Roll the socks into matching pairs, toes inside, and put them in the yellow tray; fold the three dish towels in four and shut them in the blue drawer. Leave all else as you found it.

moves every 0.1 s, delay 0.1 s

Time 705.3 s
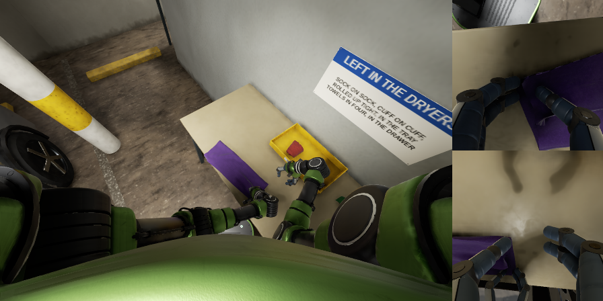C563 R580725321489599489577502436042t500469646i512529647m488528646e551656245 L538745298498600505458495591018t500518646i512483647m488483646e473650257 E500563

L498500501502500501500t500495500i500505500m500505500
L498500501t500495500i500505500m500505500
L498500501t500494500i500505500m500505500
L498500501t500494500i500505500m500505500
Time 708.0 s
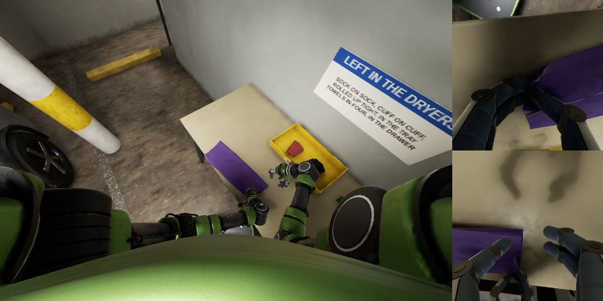C563 R568728319491599494577503436042t500469646i512529647m488528646e547655236 L537742300519595523457487589000t500506646i512494647m488494647e458654252 E500563

R477515495506500498500 L498498497505501492500
R478516495506500498500 L499498497505501493500
R479516495506500498500 L499499497504501494500
R482515496505500498500 L499499497504500495500
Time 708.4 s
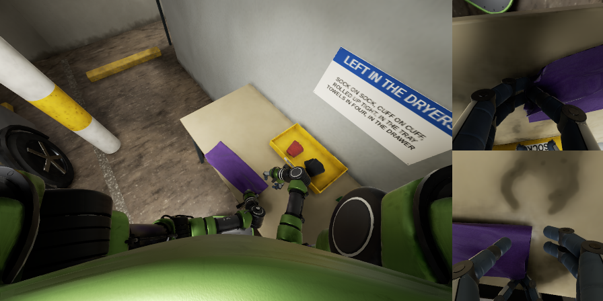C563 R562732318493600499577505436042t500469646i512529647m488528646e546654231 L537742299526593527457486589000t500506646i512494647m488494647e454655251 E500563

R486512496 L499500498503500496500
R491508497503500499500 L499500498502500497500
hold
R498501499501500500500
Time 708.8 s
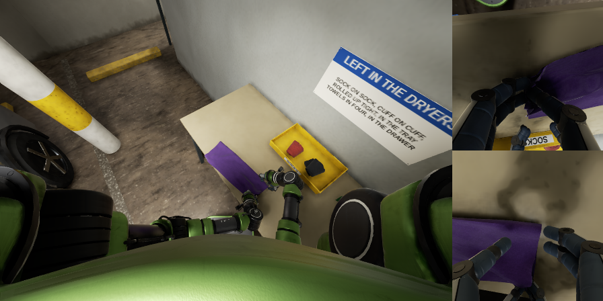C562 R561734319495600503577506437042t500469646i512529647m488528646e550651229 L540739300530590531456485588000t500506646i512494647m488494647e456653251 E500563

hold
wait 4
R500500501
L500500500
hold
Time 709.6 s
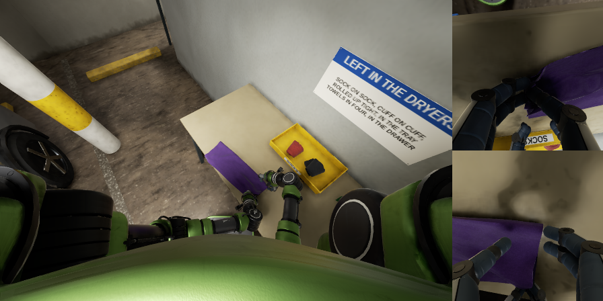C563 R557737317495600504577507436042t500469646i512529647m488528646e546653227 L537742299531590531456485588000t500506646i512494647m488494647e452655250 E500563

hold
hold
hold
R500502498
R501504496
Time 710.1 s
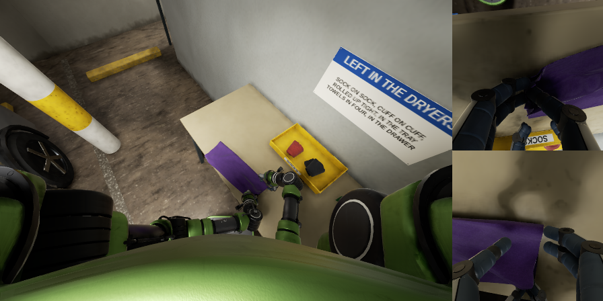C563 R557737318495600504577507436042t500469646i512529647m488528646e546653228 L537742299531590531456485588000t500506646i512494647m488494647e452655250 E500563

R502508494500501499500
R503510492
R503512493499502499500
R502513495
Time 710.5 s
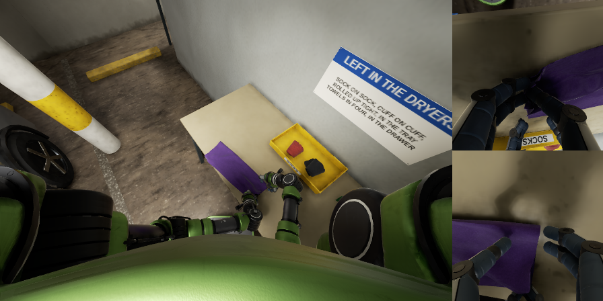C563 R558740316495600504577506436042t500469646i512529647m488528646e546653227 L537742299531590531456485588000t500506646i512494647m488494647e452655250 E500563

R501512497499501499500
R500511498
R500508499
R500507499500500499500
